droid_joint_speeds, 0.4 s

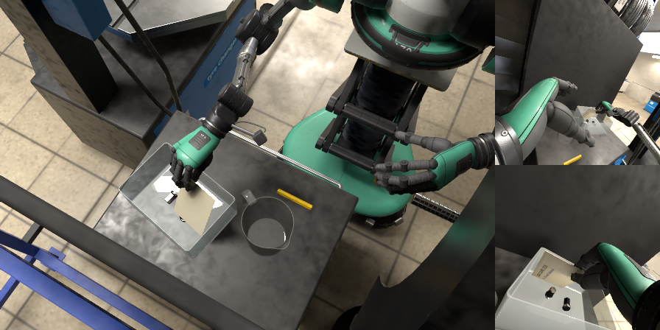R joints 20 32 -8 117 1 -62 40, 603 -298 902, 49 -6 -87, 83 -25 49, 0, tips 15 43 124, 20 52 125, 5 54 125, -11 44 119, -27 51 109. L joints 16 36 3 143 -109 53 -131, 418 67 1097, 8 -92 -39, -93 7 -36, 96, tips 15 12 123, 21 -106 124, 4 -106 125, -13 -107 122, -28 -104 102. Torso joints 210. Camera 830 8 1826, -33 -21 -92, -48 88 -3

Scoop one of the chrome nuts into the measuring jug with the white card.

[0.12, 0.00, -0.02, -0.07, 0.13, -0.17, -0.07, 1.00, 0.000, -0.001, 0.000, -0.001, 0.003, 0.003, 0.000, 0.000, 0.000, 0.000, 0.000, 0.000, 0.000, 0.000, 0.000, 0.00, 0.00, 0.00, 0.00, 0.00, 0.00, 0.00, 0.00, 0.000, 0.000, 0.000, 0.000, 0.000, 0.000, 0.000, 0.000, 0.000, 0.000, 0.000, 0.000, 0.000, 0.000, 0.000, 0.000]
